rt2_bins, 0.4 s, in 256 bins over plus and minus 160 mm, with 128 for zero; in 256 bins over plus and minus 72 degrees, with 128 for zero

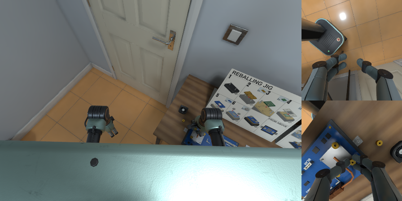R 330 -261 48, 0 0 -100, 95 33 -1, 4, tips 0 -12 145, 12 9 146, -12 9 146. L 307 231 82, -3 3 -100, 77 64 -1, 24, tips 0 21 145, 12 -20 147, -12 -20 146. Base. Camera 113 2 872, 44 1 -90, 3 -100 0

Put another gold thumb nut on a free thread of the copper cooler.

0 129 129 128 128 128 42 255 128 128 128 128 128 128 128 128 128 128 128 128 128 128 128 207 128 128 128 128 128 128 128 128 128 128 128 128
